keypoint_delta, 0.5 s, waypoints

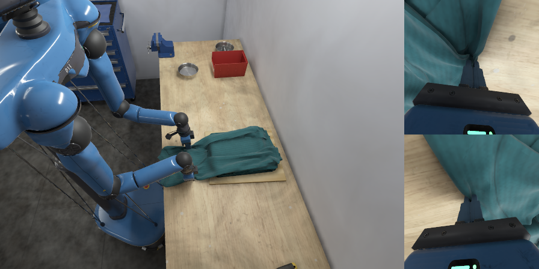R -27 1093 508, 13 99 10, -11 -8 99, 4. L -48 1090 699, 15 99 -6, -11 8 99, 5. Base. Camera 1991, 2 81 58, 100 -3 0

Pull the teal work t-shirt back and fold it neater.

R500493500499500495498500504 L500494501500499494499500503 B500500500
